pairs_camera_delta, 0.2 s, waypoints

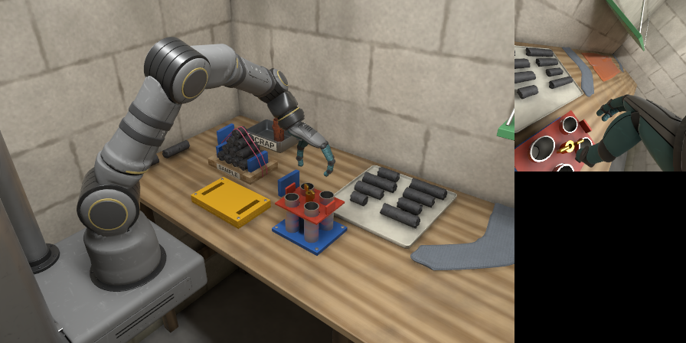R 135 -12 1043, 5 86 51, 82 25 -51, 60, tips 15 3 104, 20 75 105, 5 76 105. Base. Camera 734, -6 -86 -51

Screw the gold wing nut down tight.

position x=+5 y=-19 z=-20 rotation rx=-0.1 ry=+0.0 rz=+0.1 grip=-1 thumb thumb_x=-3 thumb_y=+1 thumb_z=+0 index index_x=+0 index_y=+0 index_z=+0 middle middle_x=+0 middle_y=+0 middle_z=+0 | base forward=+0 left=+0 turn_left=+0.0
